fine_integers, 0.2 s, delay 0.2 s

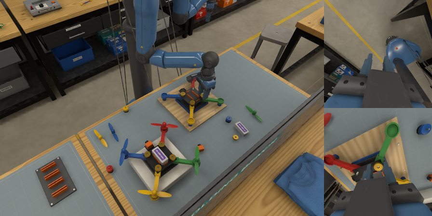R 350 -213 883, 0 0 -100, 74 -68 1, 33. L 191 480 910, 0 0 -100, 18 -98 0, 33. Base. Camera 437 -993 1720, -23 58 -78, 93 38 0
35015,-21277,88298,28723,12623,54,3329,19065,48020,91010,31282,2820,-18,3334,0,0,0

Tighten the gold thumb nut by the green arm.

35047,-21337,88265,20644,23670,72,3329,19072,48023,91011,31283,2819,-17,3334,2,5,2
